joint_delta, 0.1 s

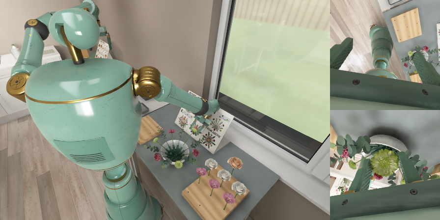R joints 14 52 -21 43 126 -115 32, 246 -503 986, -25 58 -77, -53 -75 -39, 48. L joints 123 11 -104 64 163 -121 93, 486 68 1493, 0 0 -100, 0 -100 0, 110. Torso joints 605. Base. Camera -597 -294 1816, 79 -1 -61, -4 -100 -3

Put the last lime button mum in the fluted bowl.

R503494499493489508493491 L500500500499500500500500 B500500500
